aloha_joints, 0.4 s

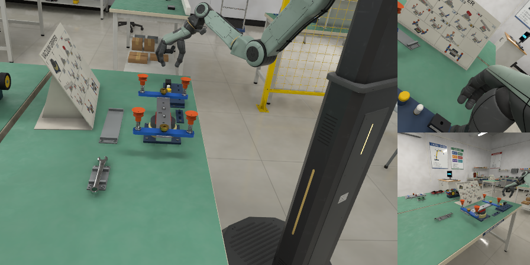R joints -7 28 82 32 -85 -51, 676 194 928, 1 4 -100, 46 89 4, 42, tips 19 25 149, 30 86 150, 8 87 150, -14 48 80. Torso joints 703. Base. Camera -626 1004 1432, 69 -54 -48, -56 -82 11
[-0.120, 0.483, 1.424, 0.557, -1.491, -0.894, 0.37, 0.019, 0.025, 0.149, 0.030, 0.086, 0.150, 0.008, 0.087, 0.150, -0.014, 0.048, 0.080, 0.703, 0.000, 0.000, 0.000]

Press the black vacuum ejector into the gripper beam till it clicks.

[-0.115, 0.476, 1.305, 0.556, -1.364, -0.943, 0.37, 0.020, 0.026, 0.149, 0.030, 0.086, 0.150, 0.008, 0.087, 0.150, -0.014, 0.048, 0.080, 0.703, 0.000, 0.000, 0.000]
